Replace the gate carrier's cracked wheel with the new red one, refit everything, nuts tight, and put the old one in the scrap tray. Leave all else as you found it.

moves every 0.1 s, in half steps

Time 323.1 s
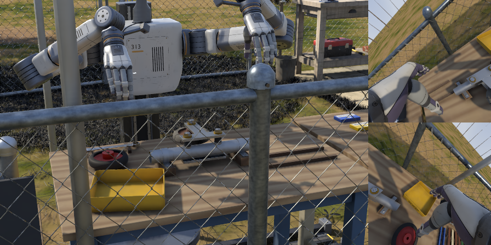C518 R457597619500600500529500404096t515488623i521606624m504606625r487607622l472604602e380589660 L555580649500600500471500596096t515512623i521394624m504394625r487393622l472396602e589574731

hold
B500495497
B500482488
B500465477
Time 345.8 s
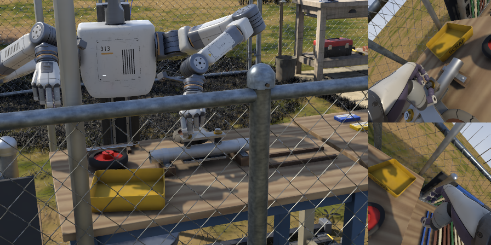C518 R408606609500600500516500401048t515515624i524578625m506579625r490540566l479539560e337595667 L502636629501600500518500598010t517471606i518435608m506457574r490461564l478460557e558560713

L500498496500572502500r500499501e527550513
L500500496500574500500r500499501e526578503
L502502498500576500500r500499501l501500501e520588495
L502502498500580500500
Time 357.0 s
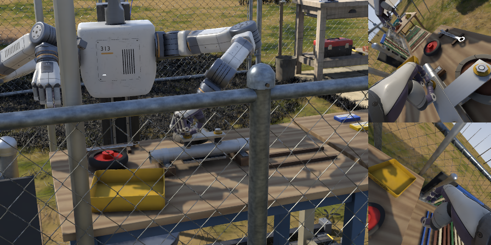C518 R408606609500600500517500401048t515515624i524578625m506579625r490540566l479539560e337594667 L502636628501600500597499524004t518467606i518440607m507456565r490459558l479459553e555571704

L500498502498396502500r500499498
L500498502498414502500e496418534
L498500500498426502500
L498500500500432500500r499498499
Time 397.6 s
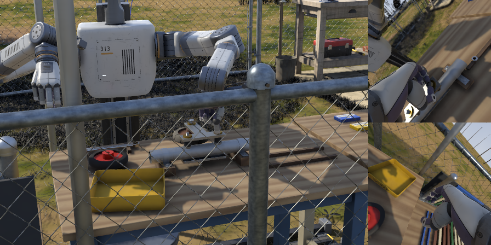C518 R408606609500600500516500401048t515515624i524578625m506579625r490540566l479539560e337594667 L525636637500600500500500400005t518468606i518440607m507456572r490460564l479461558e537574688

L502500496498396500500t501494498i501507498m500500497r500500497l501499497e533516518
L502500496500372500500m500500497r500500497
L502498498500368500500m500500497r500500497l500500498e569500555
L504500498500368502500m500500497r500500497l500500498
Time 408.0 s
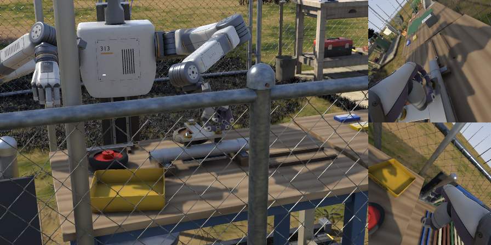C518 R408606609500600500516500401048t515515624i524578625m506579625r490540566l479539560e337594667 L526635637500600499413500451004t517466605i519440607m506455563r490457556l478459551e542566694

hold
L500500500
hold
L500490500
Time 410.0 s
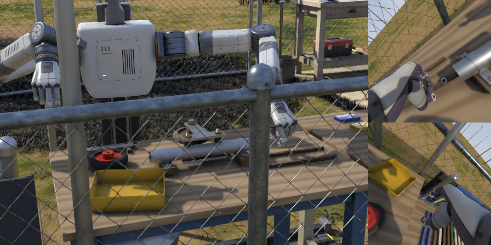C518 R408606609500600500516500401048t515515624i524578625m506579625r490540566l479539560e337594667 L575652648500600500471500596004t518466606i519440608m506455563r490457556l478459551e576582751

L502550500500500500500
L500534500
L500524500e502516496
L500516500
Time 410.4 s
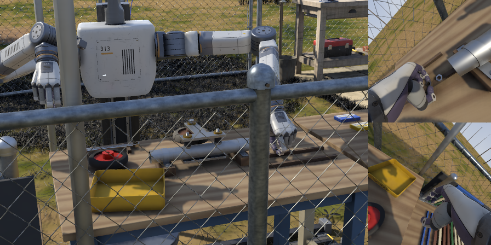C518 R408606609500600500516500401048t515515624i524578625m506579625r490540566l479539560e337594667 L575660648500600500471500596004t518466606i519440608m506455563r490457556l478459551e576584749

hold
hold
Lt502492497
Lt501496498i500504498
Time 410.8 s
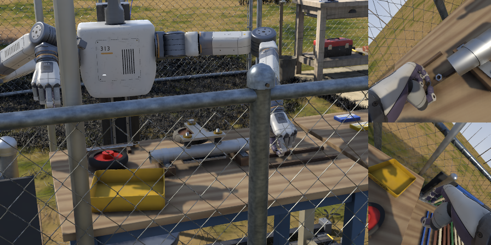C518 R408606609500600500516500401048t515515624i524578625m506579625r490540566l479539560e337594667 L575660648500600500471500596004t518467606i519440607m506455563r490457556l478459551e576585749

Lt500501500i500500501
Lt499502500i500498500
Lt499505502i500496500
Lt500504500
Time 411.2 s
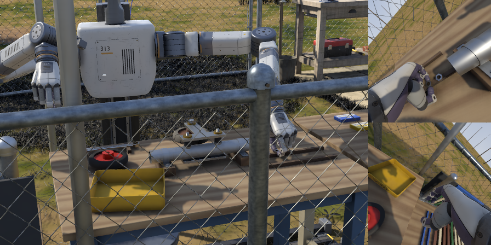C518 R408606609500600500516500401048t515515624i524578625m506579625r490540566l479539560e337594667 L575660648500600500471500596008t518469606i519438608m506455563r490457556l478459551e576585749

hold
Lt500501499i500498500m500501505r500502503l501502502
Li499499500m500502507r500502506l500502505
Li499499500m500502507r500502506l501502505
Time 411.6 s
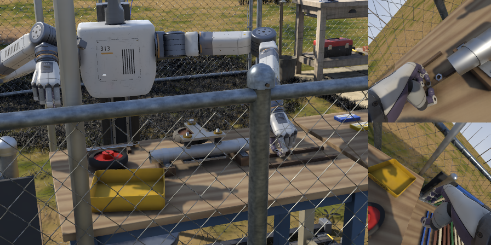C518 R408606609500600500516500401048t515515624i524578625m506579625r490540566l479539560e337594667 L575660648500600500471500596011t518472606i518435608m506457568r490459560l478461554e576585749

Lt499500501m500500506r500500503l500501503
L500486500m500500505r500500502l500500502
L500466500r500500502l500500502
L496438502m500500502r500501503
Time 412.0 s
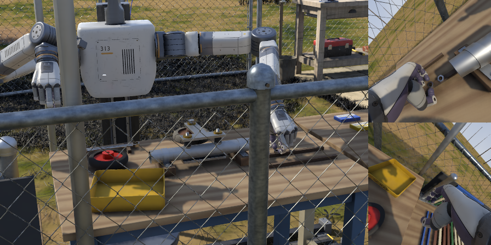C518 R408606609500600500516500401048t515515624i524578625m506579625r490540566l479539560e337594667 L575656648500600500470500596011t517472607i518434608m506457574r490460563l478461558e576585750

L492416506r500500502l501500502
L490408506r500500502
L492422508
L494448504l500500501
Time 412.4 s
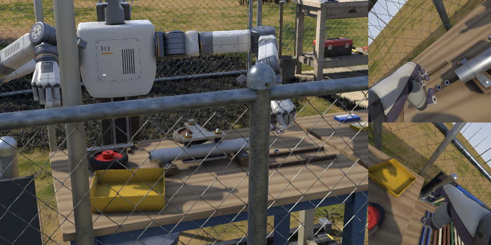C518 R408606609500600500516500401048t515515624i524578625m506579625r490540566l479539560e337594667 L574641649500600500471500596011t517472607i518434608m506457574r490460566l479461559e577584754

L496478502
hold
L500500500
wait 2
Lt501504505i499495507m500500506
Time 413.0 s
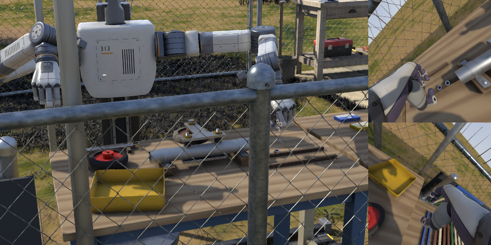C518 R408606609500600500516500401048t515515624i524578625m506579625r490540566l479539560e337594667 L574639649500600500471500596011t517472607i518434608m506457574r490460566l479461560e577583755

Lt501515514i498482515m499494524
Lt500527517i501468516m499470544
Lt500534511i504468509m498446543
Lt498526503i506479501m499447526
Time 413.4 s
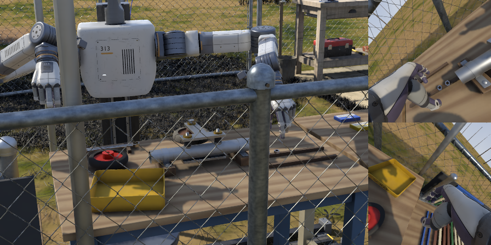C518 R408606609500600500516500401048t515515624i524578625m506579625r490540566l479539560e337594667 L574639649500600500471500596079t518503625i519398625m504420623r490460566l479461560e577583755

Lt498514499i506492499m503463507
Lt498505499m502483500
hold
hold
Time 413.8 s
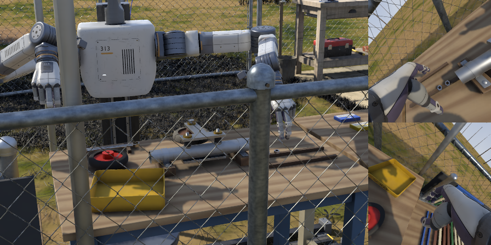C518 R408606609500600500516500401048t515515624i524578625m506579625r490540566l479539560e337594667 L574639649500600500471500596096t515512623i523395624m506394625r490460566l479461560e577583755

L482482499t500489501i500507501m500508500
L462460498i500512501m500512500
L430434497t500486500i500513500m500512500
L408426500t499488500i500510500m500512500e497476484
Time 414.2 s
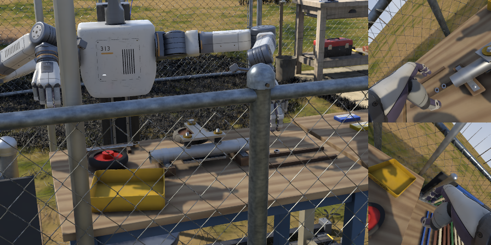C518 R408606609500600500516500401048t515515624i524578625m506579625r490540566l479539560e337594667 L567633649500600500470500596080t516500624i523407626m506404625r490460566l479461560e577582754

L386432504t499487500i500511500m500512500e495468472
L376450506t500486500i500512500m500512500
L368474510t500488500i500511500m500512500
L364488513t500490500i500512500m500512500
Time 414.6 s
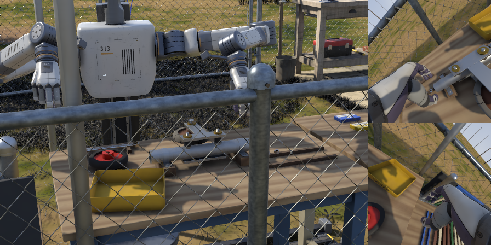C518 R408606609500600500516500401048t515515624i524578625m506579625r490540566l479539560e337594667 L541622651500600500470500596047t515483624i523422626m506421625r490460566l479461560e576577748

L361498517t500491500i500511500m500512500
L363500517t500498500i500502500m500501500e479462429
L361500517t500499500i500503500m500504500e470456417
L363500515t500499500i500503500e459454406
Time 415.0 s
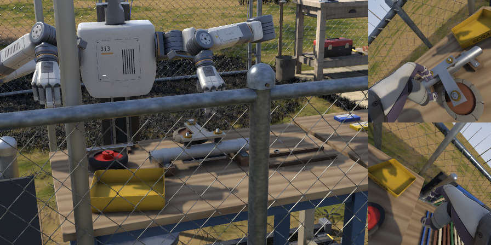C518 R408606609500600500516500401048t515515624i524578625m506579625r490540566l479539560e337594667 L514622654500600499471501596035t515478624i523428626m506428625r490460566l479461560e572570735

L361502515t501491498i500507498m500507498r500500498l500500498e447454396
L363502515t500497500i500502500m500501500r500500501l501500500
L363502517t501492498i500504499m500504499r500500499l500500499
L363506517t500503501i500498501m500499501r500500501l500500501
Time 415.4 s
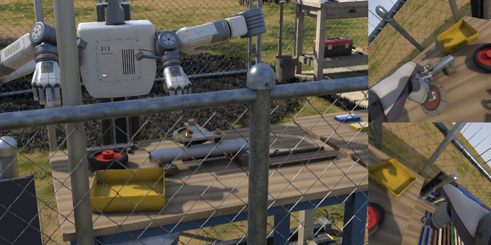C518 R408606609500600500516500401048t515515624i524578625m506579625r490540566l479539560e337594667 L491622657500600500471500596026t515473624i523433625m506432625r490460566l479461559e560562714

L365516517e399470393
L367526517e387478397
L369536516e379488404
L371544516i500499500
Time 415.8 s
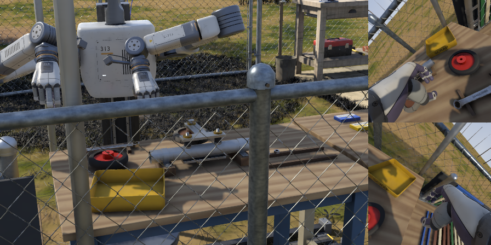C518 R408606609500600500516500401048t515515624i524578625m506579625r490540566l479539560e337594667 L465626660500600500470500596029t515476624i523431625m506431625r490460566l478461560e538558694

L375552516500502500500
L377558516
L383558516e369534444
L393556515e378532460
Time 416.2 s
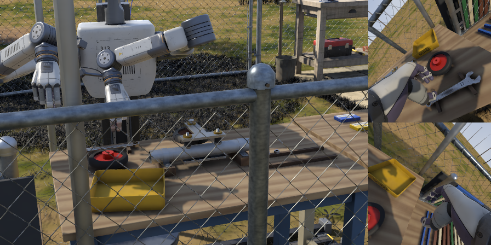C518 R408606608500600500516500401048t515515624i524578625m506579625r490540566l479539560e337594667 L439638663501600500471500596030t515476624i523431625m506431625r490460566l478461560e513563680

L426554510
L460548506
L488530501
hold
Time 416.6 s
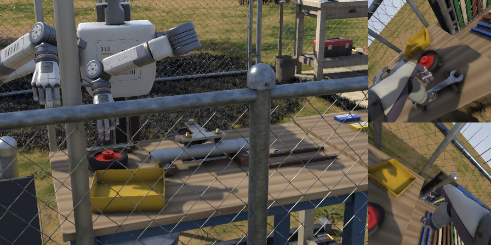C518 R408606608500600500516500401048t515515624i524578625m506579625r490540566l479539560e337594667 L431646664500600500471500596030t515476624i523431625m506431625r490460566l478461560e500569676

hold
hold
L500500500
hold
hold
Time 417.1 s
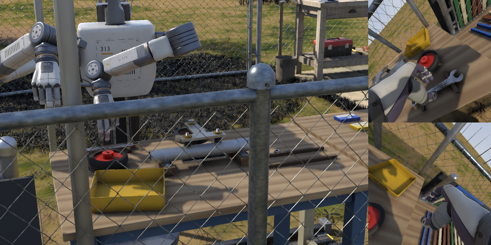C518 R408606609500600500516500401048t515515624i524578625m506579625r490540566l479539560e337594667 L431646664500600500471500596030t515476624i523431625m506431625r490460566l478461560e500569676

L508516500
L512532501
L514544501
L508544502
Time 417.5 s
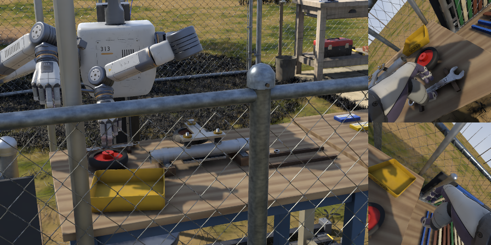C518 R408606609500600500516500401048t515515624i524578625m506579625r490540566l479539560e337594667 L433652665500600500471500596030t515476624i523431625m506431625r490460566l478461560e501572676

L504536500
L500528500
L500520500
L500516500
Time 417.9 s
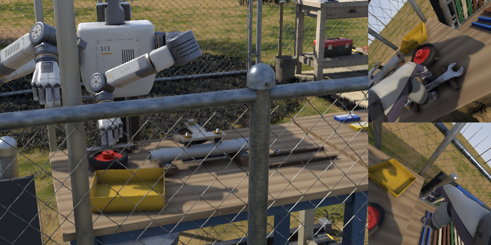C518 R408606609500600500516500401048t515515624i524578625m506579625r490540566l479539560e337594667 L433657665500600500471500596030t515476624i523431625m506431625r490460566l478461560e501576675

L500510500
Le494498500
hold
hold
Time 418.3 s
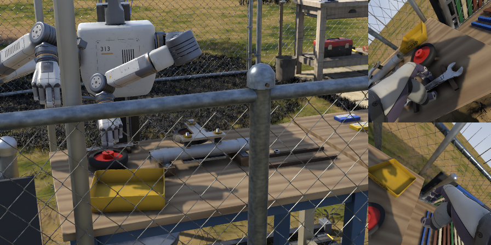C518 R408606609500600500516500401048t515515624i524578625m506579625r490540566l479539560e337595667 L433658665500600500471500596030t515476624i523431625m506431625r490460566l478461560e500575675

hold
L502498500i501500500
L502490500
hold
hold
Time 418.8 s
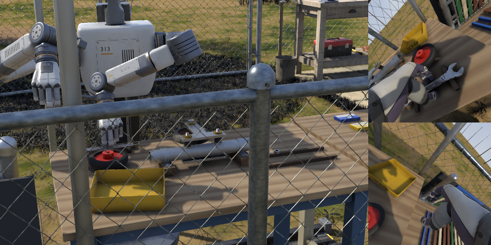C518 R408606608500600500516500401048t515515624i524578625m506579625r490540566l479539560e337595667 L433657665500600500471500596030t515476624i524431625m506431625r490460566l478461560e501575675

Li499500500
hold
hold
L500498500
hold
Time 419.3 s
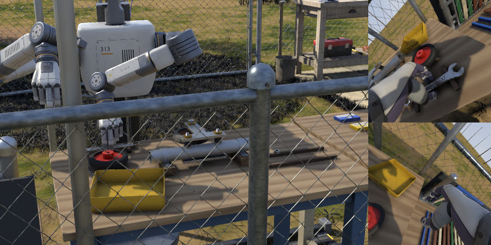C518 R408606609500600500516500401048t515515624i524578625m506579625r490540566l479539560e337595667 L433656665500600500471500596030t515476624i523431625m506431625r490460566l478461560e501575675

hold
hold
Lt500495500i500505500m500505500
hold
Lt500495500i500505500m500505500
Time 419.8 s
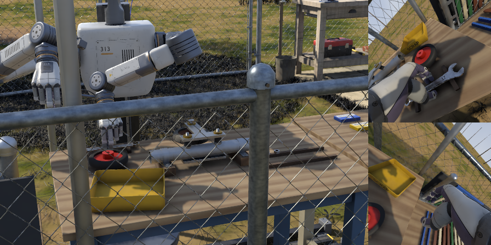C518 R408606609500600500516500401048t515515624i524578625m506579625r490540566l479539560e337595667 L433656665500600500471500596026t515474624i523433626m506433625r490460566l478461560e501574675

Lt500495500i500505500m500505500
Li500505500m500505500
Lt500496500i500505500m500505500
Lt500501500m501500500
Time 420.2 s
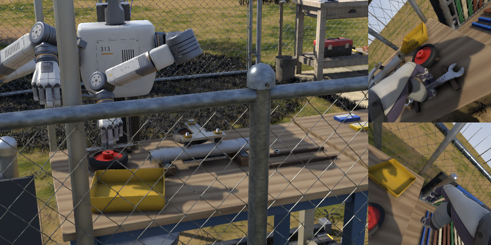C518 R408606609500600500516500401048t515515624i524578625m506579625r490540566l479539560e337595667 L433656665500600500471500596015t515470625i523439626m506439626r490460566l478461560e501574675

Lt500495499i500502499m500502499
Lt501489497i500504499m500504498r500500497l501499498
Lt501485495i499505498m499506497
Lr500500497l501499497
Li499507497m500507497r500500497
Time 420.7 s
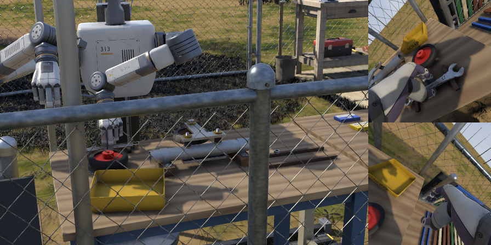C518 R408606609500600500516500401048t515515624i524578625m506579625r490540566l479539560e337595667 L433656665500600500471500596013t515468624i524439626m506439625r490460563l479460557e501574675

Lr500500497l500500498
Lt501487497r500500497l500500498
Li499507498r500500497l500500498
hold
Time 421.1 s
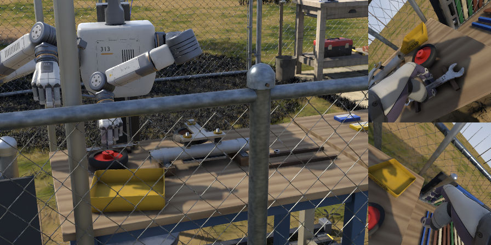C518 R408606609500600500516500401048t515515624i524578625m506579625r490540566l479539560e337595667 L433656665500600500471500596013t515468624i524440625m507440625r490460560l479460555e501574675

L500498500t501486496r500499497l500499498
L500496500
L500492500
L500490500r499499499l500499498
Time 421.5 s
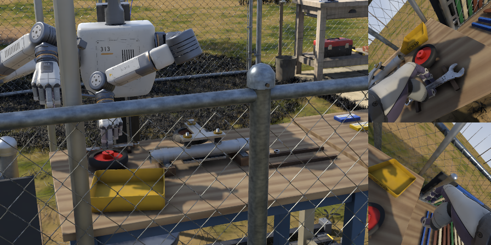C518 R408606609500600500516500401048t515515624i524578625m506579625r490540566l479539560e337595667 L433656665500600500471500596013t515468625i524440625m507440625r490459557l478459553e501574675

L502482498
L504472498500502500500
L513452489500506500500r500498499
L527430479500514500500e553450519
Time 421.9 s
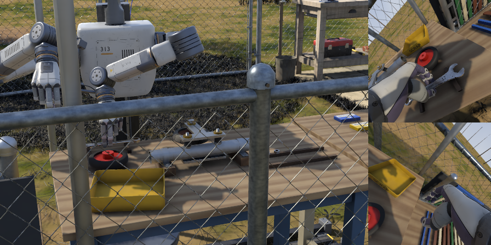C518 R408606608500600500516500401048t515515624i524578625m506579625r490540566l479539560e337595667 L434651664500600500473500596013t515468625i524440625m507440625r490458556l478458551e503571676

L548412468498522500500e586436534
L570406467498528500500e613436551
L597416471498530500500e637452567
L617436478498530500500e652472583
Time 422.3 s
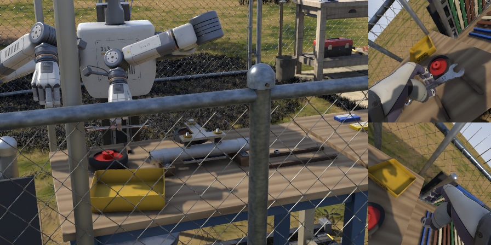C518 R408606609500600500517500401048t515515624i524578625m506579625r490540566l479539560e337595667 L444636658500600499486501599013t515468625i524440625m507440625r490457556l478458551e523560685

L629456486500528500500e655494597
L632466488500528500500e650508611
L634466487498528500500e638520623
L634468487498530500500e623526632
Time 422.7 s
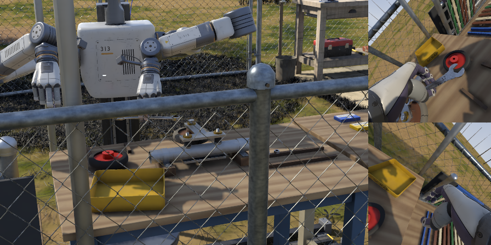C518 R408606609500600500517500401048t515515624i524578625m506579625r490540566l479539560e337594667 L471626655500600498508502600013t515468625i524440625m507440625r490457556l478458551e552560705

L638472487498530500500e605536635
L636478487498528500500e584540630
L637488485498528500500t502486496i498507498e566546619
L635498483498530500500e549546606
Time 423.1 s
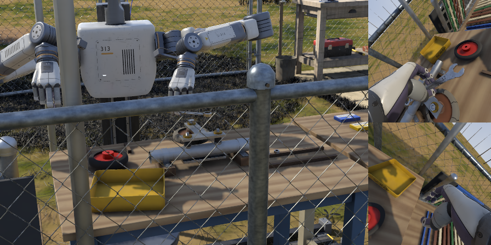C518 R408606609500600500517500401048t515515624i524578625m506579625r490540566l479539560e337594667 L497622653499600497527503596013t515468625i524440625m507440625r490457556l478458551e569568730

L635506481498530500500e536548588
L633512483498528500500e523542569
L619516484498526498500e517534551
L592526488498520498500e510524532
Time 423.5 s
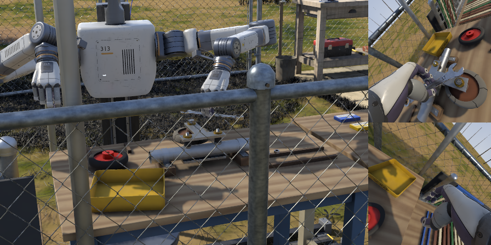C518 R408606609500600500516500401048t515515624i524578625m506579625r490540566l479539560e337594667 L523624649497600496544505590013t516468625i523440626m507440625r490457556l478458551e575576744

L554534493498514498500
L524542497
L506536500
hold
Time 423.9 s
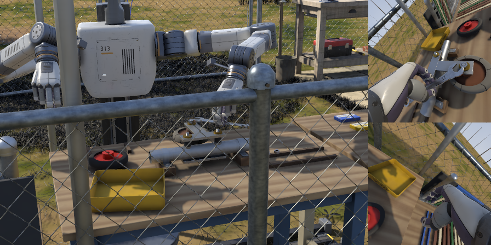C518 R408606609500600500516500401048t515515624i524578625m506579625r490540566l479539560e337594667 L530631648497600496549505587013t516468625i523440626m507440625r490457556l478458551e576579746

hold
hold
hold
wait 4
L496502506500496500500
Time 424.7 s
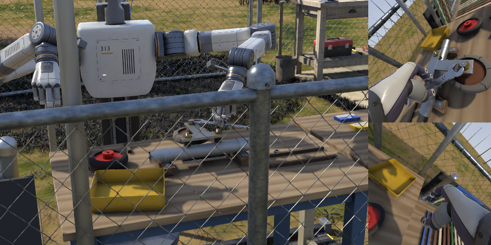C518 R408606609500600500516500401048t515515624i524578625m506579625r490540566l479539560e337594667 L530632648498600495549505587013t516468625i523440626m507440625r490457556l478458551e576579746

L493502512500490500500
L489502513
L486500507
L486500505
